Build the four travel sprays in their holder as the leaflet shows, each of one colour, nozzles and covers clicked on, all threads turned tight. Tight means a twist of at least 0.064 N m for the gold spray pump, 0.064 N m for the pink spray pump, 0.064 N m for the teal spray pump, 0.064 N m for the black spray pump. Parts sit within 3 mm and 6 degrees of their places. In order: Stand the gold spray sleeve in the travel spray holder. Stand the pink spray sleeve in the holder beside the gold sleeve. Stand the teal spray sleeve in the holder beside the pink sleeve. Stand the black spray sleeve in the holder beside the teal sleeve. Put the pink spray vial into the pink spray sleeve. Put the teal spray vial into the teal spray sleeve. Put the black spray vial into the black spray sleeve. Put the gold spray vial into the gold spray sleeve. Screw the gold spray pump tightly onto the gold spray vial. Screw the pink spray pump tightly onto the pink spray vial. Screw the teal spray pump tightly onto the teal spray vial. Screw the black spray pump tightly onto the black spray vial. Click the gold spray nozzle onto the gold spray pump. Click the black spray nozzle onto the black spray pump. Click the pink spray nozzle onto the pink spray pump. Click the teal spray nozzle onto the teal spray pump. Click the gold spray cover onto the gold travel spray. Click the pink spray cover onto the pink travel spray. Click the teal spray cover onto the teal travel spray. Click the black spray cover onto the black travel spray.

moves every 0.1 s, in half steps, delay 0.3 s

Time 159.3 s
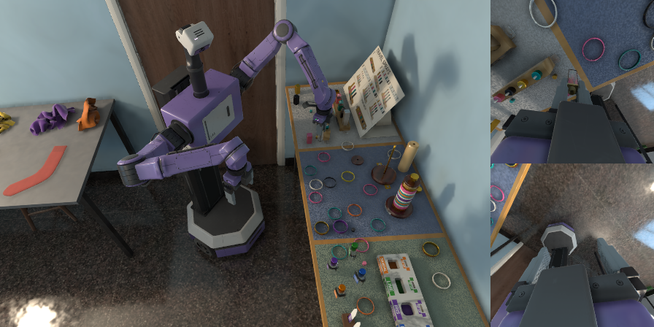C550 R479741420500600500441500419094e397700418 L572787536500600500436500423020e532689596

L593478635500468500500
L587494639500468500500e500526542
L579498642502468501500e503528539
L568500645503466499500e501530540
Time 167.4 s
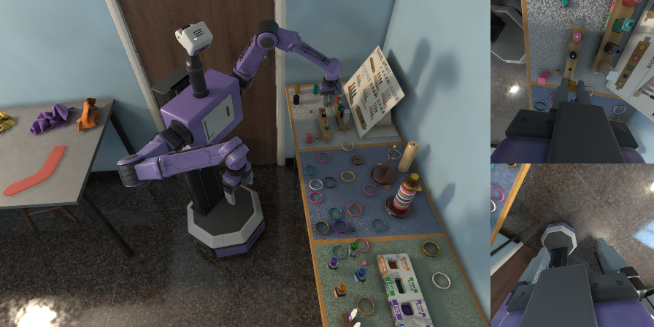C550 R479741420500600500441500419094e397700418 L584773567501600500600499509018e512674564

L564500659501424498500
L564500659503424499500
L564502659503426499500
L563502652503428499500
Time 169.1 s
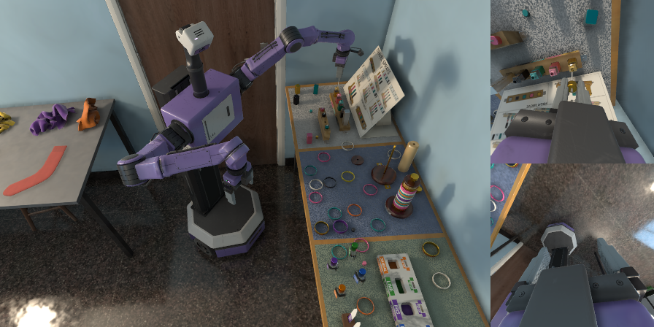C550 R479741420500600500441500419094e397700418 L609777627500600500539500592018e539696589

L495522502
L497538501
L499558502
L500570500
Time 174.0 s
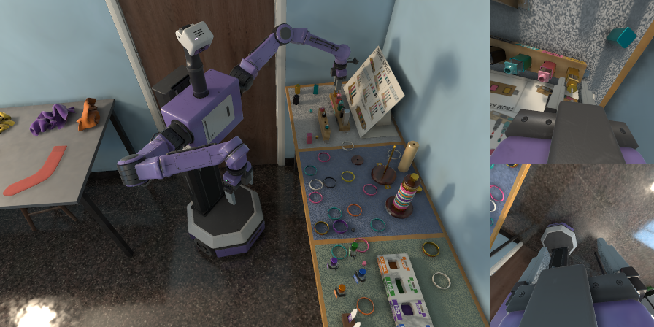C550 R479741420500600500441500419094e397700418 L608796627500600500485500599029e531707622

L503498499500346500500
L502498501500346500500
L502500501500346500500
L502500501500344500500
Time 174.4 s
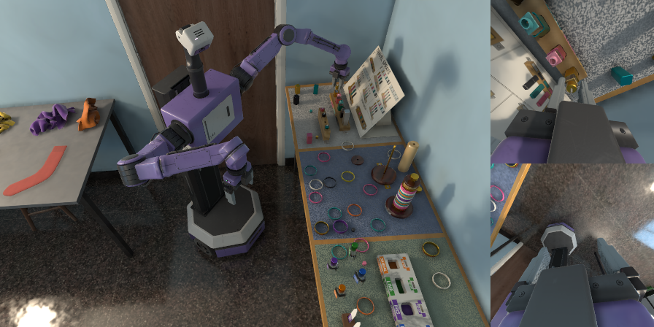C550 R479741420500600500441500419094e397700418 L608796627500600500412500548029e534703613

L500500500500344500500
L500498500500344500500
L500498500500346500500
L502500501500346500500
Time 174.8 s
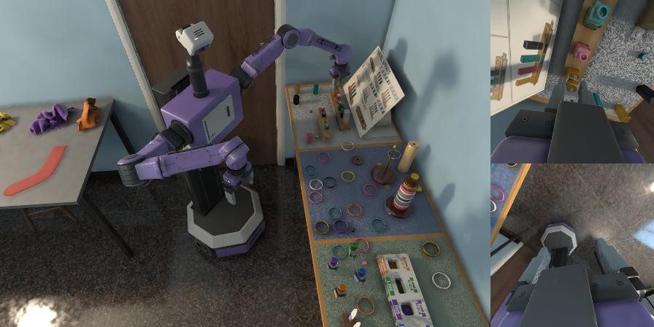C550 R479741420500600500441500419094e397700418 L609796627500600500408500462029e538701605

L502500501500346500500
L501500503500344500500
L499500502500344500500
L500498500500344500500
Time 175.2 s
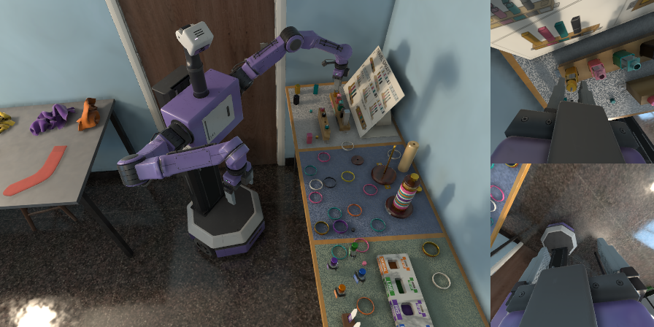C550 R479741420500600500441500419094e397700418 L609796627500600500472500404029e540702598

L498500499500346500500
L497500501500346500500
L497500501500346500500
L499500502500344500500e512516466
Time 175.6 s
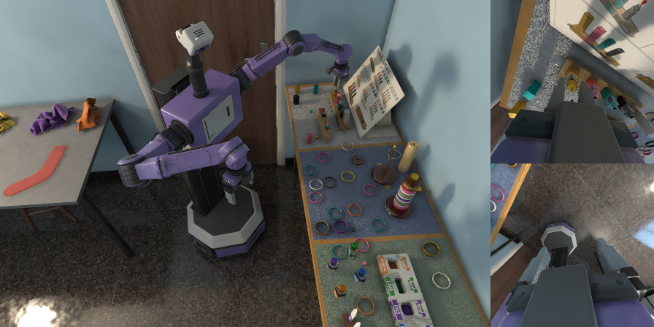C550 R479741420500600500441500419094e397700418 L609796627500600500548500412029e542703593

L499500502500344500500
L500500500500344500500
L498500499501344498500
L498498499501344498500
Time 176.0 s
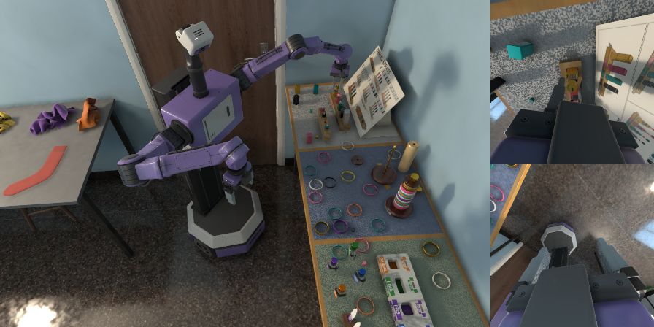C550 R479741420500600500441500419094e397700418 L608796628500600500600500493029e545705586

L498500499501344498500
L500498500500372500500e505512480
L500500500500420500500
L500500500500464500484
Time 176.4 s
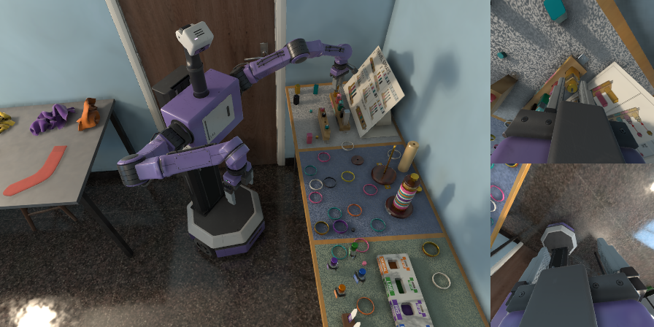C550 R479741420500600500441500419094e397700418 L608796628500600500576500565029e545707583

hold
hold
hold
L500500500500528500500
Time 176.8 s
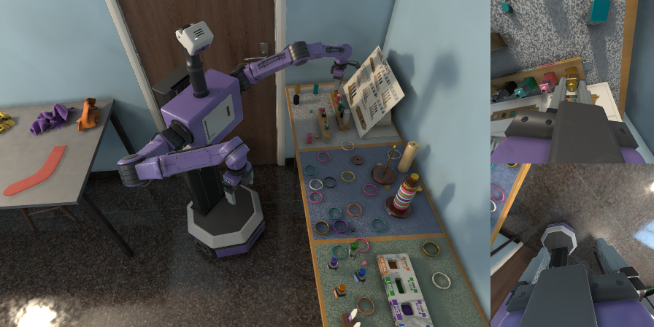C550 R479741420500600500441500419094e397700418 L608796628500600500539500592018e546708581

L500500500500574500500
L500500500500620500500
L500500500500644500500e495490520
L500500500499652502500
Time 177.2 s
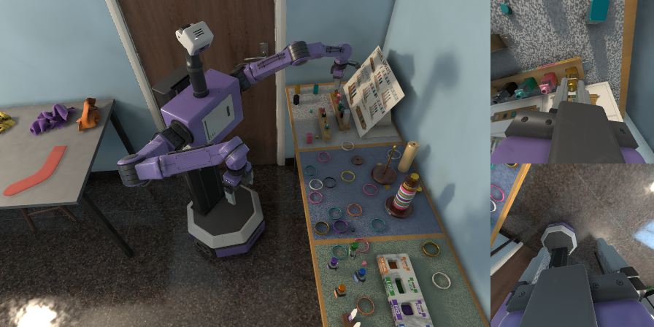C550 R479741420500600500441500419094e397700418 L608796628500600500545500590019e546708581

L500500500499654502500
L500500500499656502500
L500500500499656502500
L500500500500656500500e492488527
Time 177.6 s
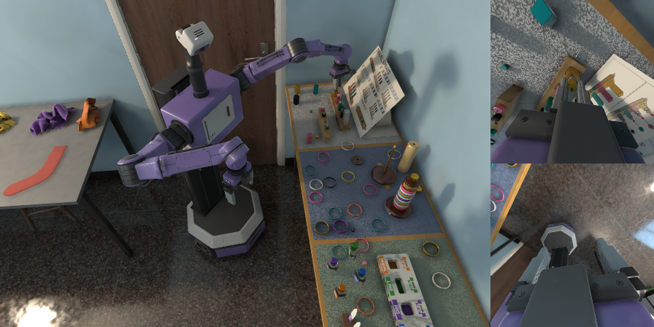C550 R479741420500600500441500419094e397700418 L608796628500600500598500520019e545706585

L500500500500656500500
L501500498500656500500
L501500498502656501500
L501500498500656500500
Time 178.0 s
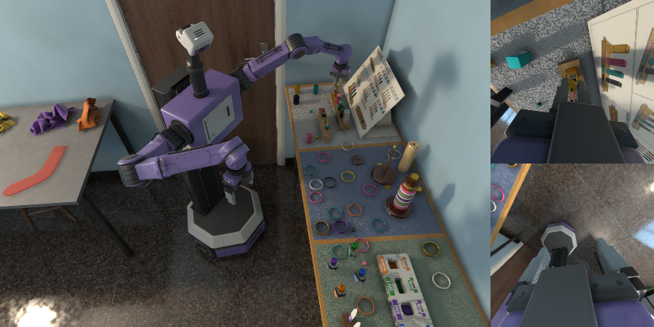C550 R479741420500600500441500419094e397700418 L609796628500600500577500436019e543704590

L500500500500656500500
L498500499500656500500
L498500499500654500500e487496536
L498500499500654500500
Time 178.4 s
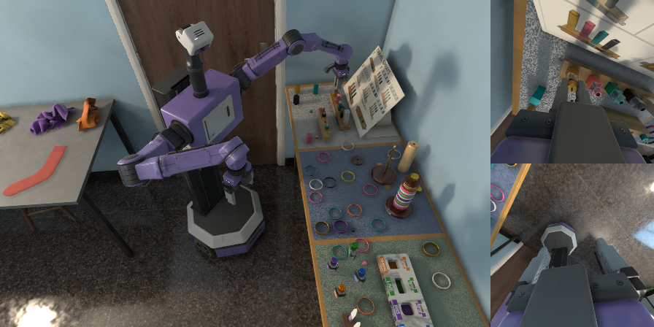C550 R479741420500600500441500419094e397700418 L609796627500600500509500400019e542702594

L498502499502654501500
L498502499502656501500
L498502499500656500500
L498502499499656502500
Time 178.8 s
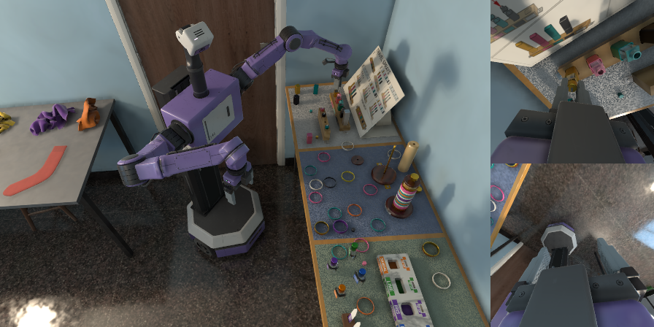C550 R479741420500600500441500419094e397700418 L609796627500600500421500438019e539701602

L498502499499656502500
L498502499499656502500
L497502501500656500500
L497502501500654500500
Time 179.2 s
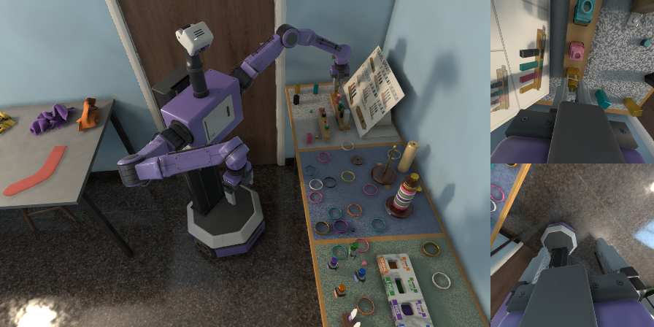C550 R479741420500600500441500419094e397700418 L608796627500600500401500512019e536702608

L499502502500654500500
L499502502500628500500
L500502500499582502500
hold
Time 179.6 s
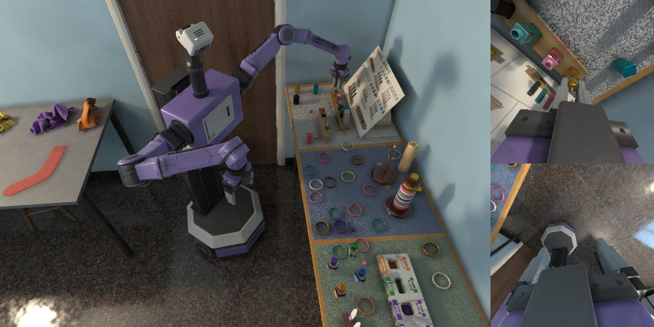C550 R479741420500600500441500419094e397700418 L608796627501600500447500585019e533704617

hold
hold
hold
L498500499500500500510
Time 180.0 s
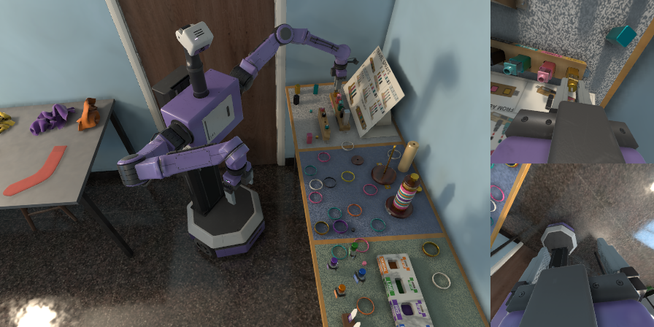C550 R479741420500600500441500419094e397700418 L608796627500600500491500600019e531708622

hold
hold
L500500500
L500500500500472500500
L500500500500426500500
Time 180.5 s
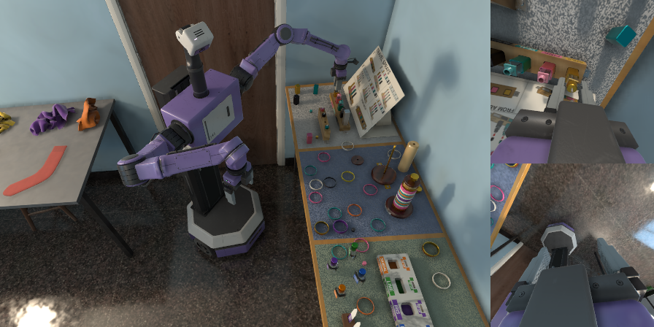C550 R479741420500600500441500419094e397700418 L608796627500600500492500600029e531708622

L500500500500380500500
L501498498500356500500
L501498498500348500500
L503498499501346498500
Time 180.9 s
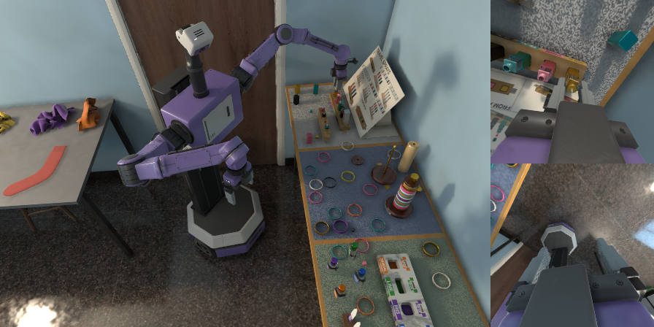C550 R479741420500600500441500419094e397700418 L608796627500600500478500598029e532707621

L502500501501344498500
L502500501500344500500
L500500500500344500500
L502498501500346500500
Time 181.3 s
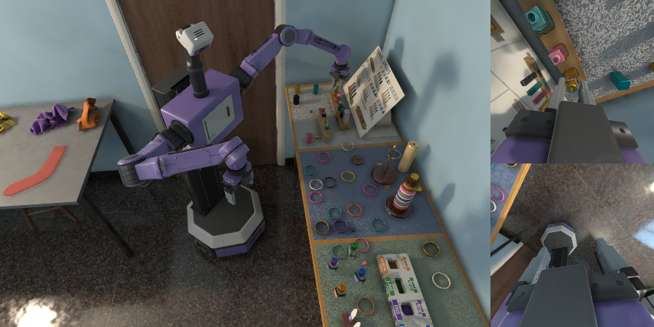C550 R479741420500600500441500419094e397700418 L608796627500600500408500538029e535702611

L502498501500346500500
L502498501500346500500
L500500500500344500500
L500500500500344500500
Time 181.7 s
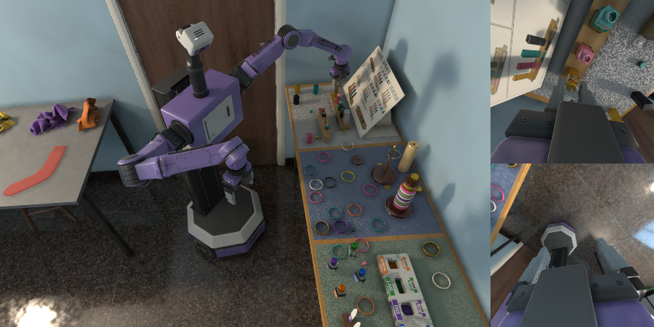C550 R479741420500600500441500419094e397700418 L608796627500600500412500452029e539702603

L499500502500344500500
L499500502500346500500
L499500502500346500500
L499500502500346500500
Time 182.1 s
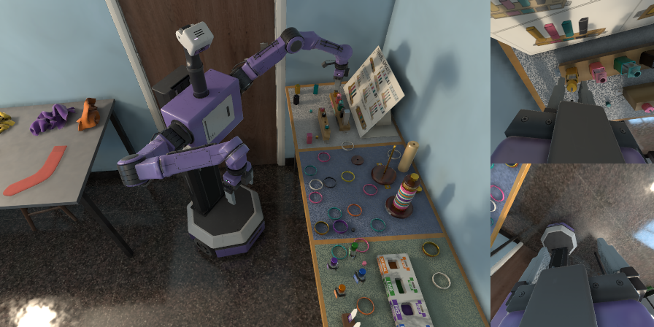C550 R479741420500600500441500419094e397700418 L609796627500600500483500402029e541702596

L499500502500344500500
L500500500501344498500e513512464
L498500499501344498500
L498500499501346498500
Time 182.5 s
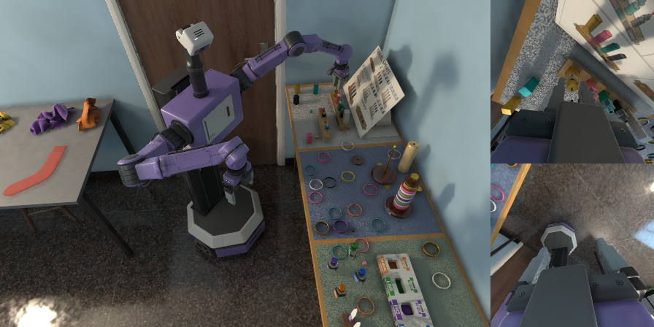C550 R479741420500600500441500419094e397700418 L609796628499600500565500424029e543704590

L497500501500346500500
L500498500498346499500e508516473
L499498502498370499500
L500500500500418500500
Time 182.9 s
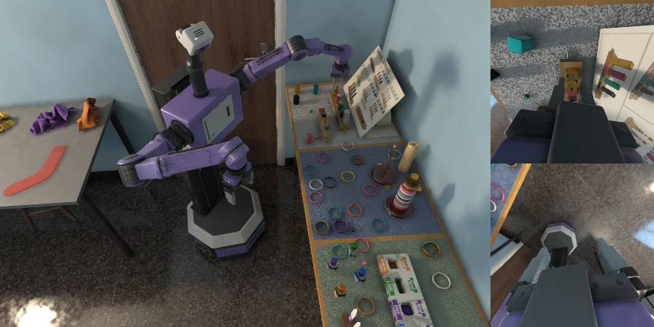C550 R479741420500600500441500419094e397700418 L608796628500600500600500492029e545705586

L500500500500464500484
hold
hold
hold
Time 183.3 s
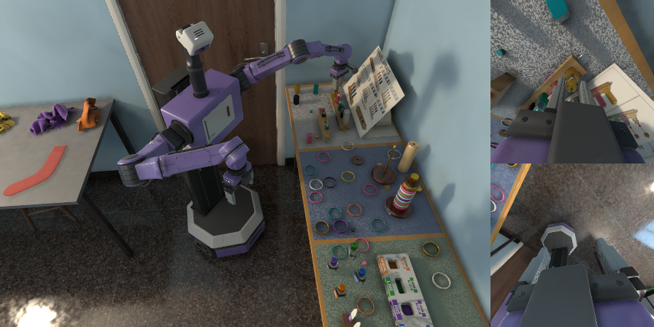C550 R479741420500600500441500419094e397700418 L608796628500600500578500563029e546708583

L500500500500526500500
L500500500500574500500
L500500500500618500500
L500500500500644500500
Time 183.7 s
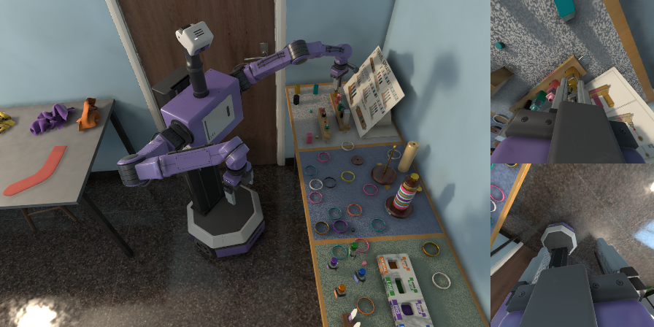C550 R479741420500600500441500419094e397700418 L608796628500600500576500564019e546708583

L500500500500652500500e493488523
L500500500500656500500
L501500498500656500500
L501500498500656500500
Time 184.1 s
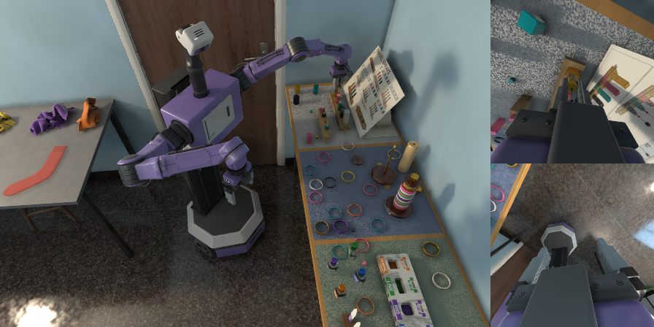C550 R479741420500600500441500419094e397700418 L608796628500600500600500508019e545706585

L501500498500656500500
L500500500500656500500
L500500500500656500500e490492531
L501500498500654500500
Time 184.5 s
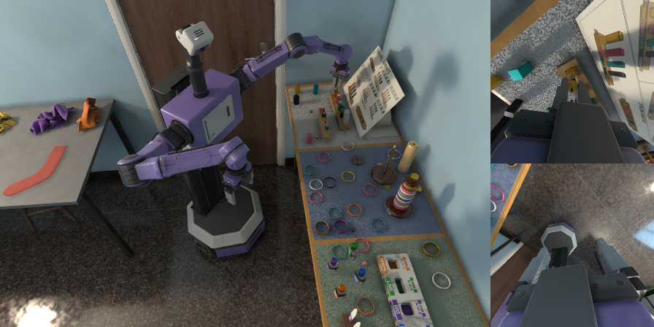C550 R479741420500600500441500419094e397700418 L609796627500600500560500420019e543703591

L499500497500654500500
L499500497500656500500
L498500499500656500500
L498500499500656500500
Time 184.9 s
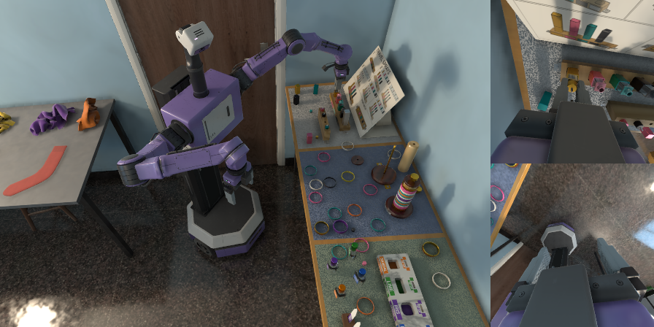C550 R479741420500600500441500419094e397700418 L609796627500600500487500401019e542702595

L498500499500654500500
L498500499500654500500
L498500499500656500500
L498500499500656500500
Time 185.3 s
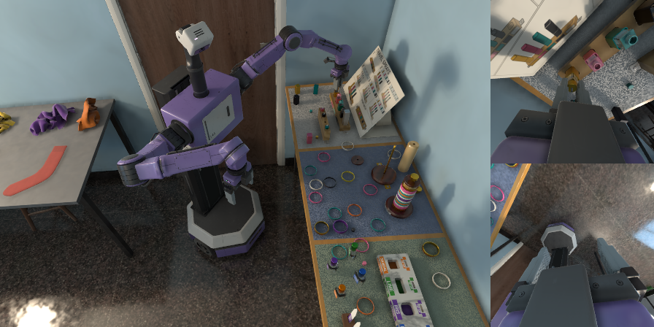C550 R479741420500600500441500419094e397700418 L609796627500600500415500448019e539701602

L498500499500656500500
L497502501500654500500
L499502502500656500500
L499502502500656500504
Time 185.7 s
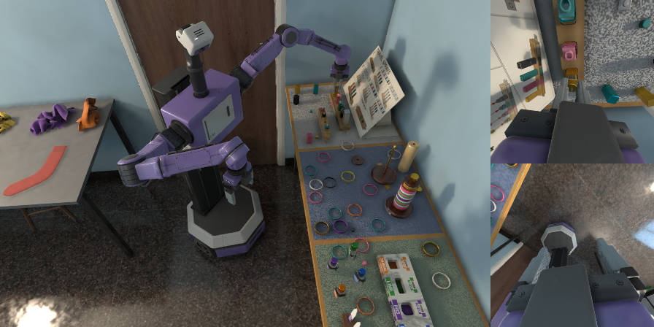C550 R479741420500600500441500419094e397700418 L608796627500600500410500544019e535703613

L499502502500630500500
L500502500500582500500
hold
hold
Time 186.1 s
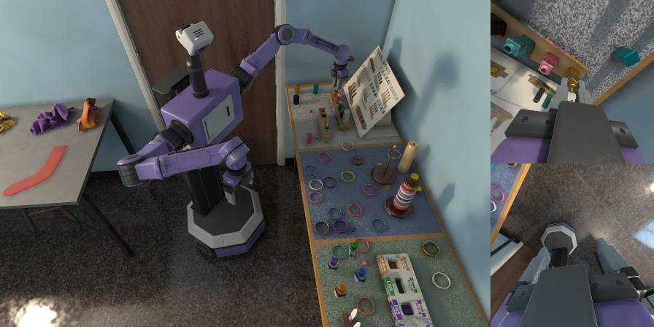C550 R479741420500600500441500419094e397700418 L608796627500600500475500597020e532707621

hold
hold
hold
hold
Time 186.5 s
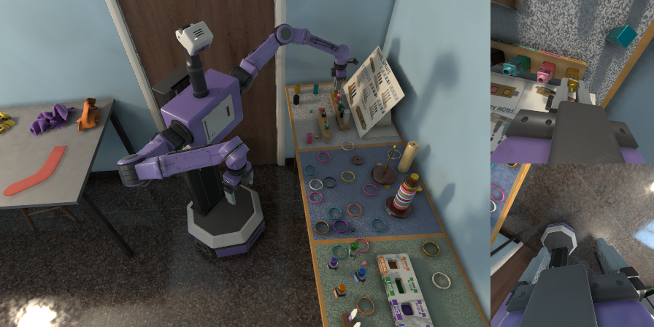C550 R479741420500600500441500419094e397700418 L608796627500600500491500600019e531708622

L500500500500480500500
L500500500500464500500
L500500500500464500500
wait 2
L500500500500498500513
hold
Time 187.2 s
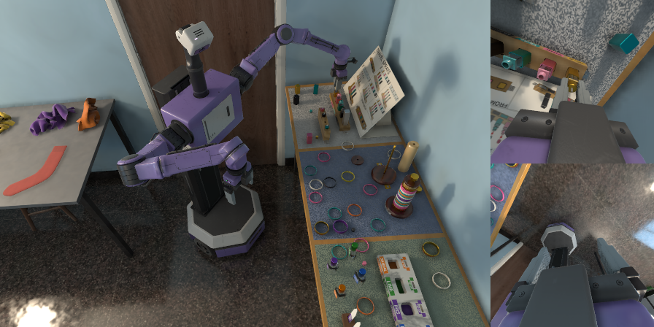C550 R479741420500600500441500419094e397700418 L608796627500600500475500597019e532707620

hold
hold
L500496500500498500500
L500480500500484500500
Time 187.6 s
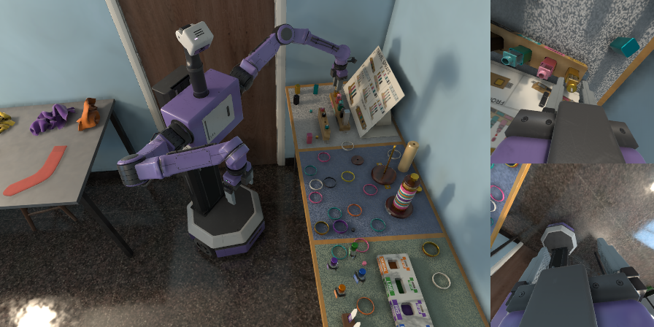C550 R479741420500600500441500419094e397700418 L608796627500600500473500596032e532707620

L500462500500464500500
L499450497500436500500
L494448493500414500504
L482462472500398500500
L468480447500392500500
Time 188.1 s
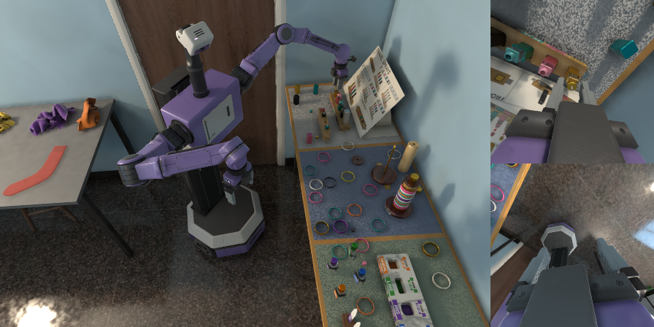C550 R480741420500600500441500419094e397700418 L608793627500600500462500593032e531703618

L447494415500390500500
L432498392500390500500
L421498376500390500500
L417500372499390502500
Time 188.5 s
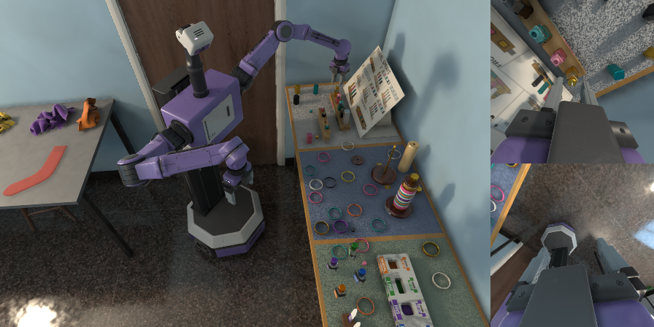C550 R479741420500600500441500419094e397700418 L606787624500600500423500564036e530697613

L417514372497390501500
L423526382497396501500
L439526405499414502500e485476402
L457518433499438502500e489486426
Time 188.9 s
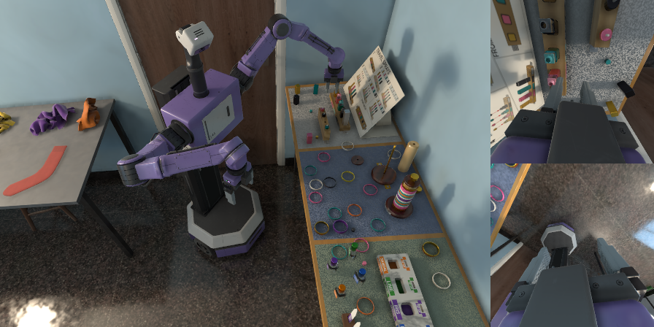C550 R479741420500600500441500419094e397700418 L594787605501600501400501506036e526683597

L476508462499464502500
hold
hold
hold
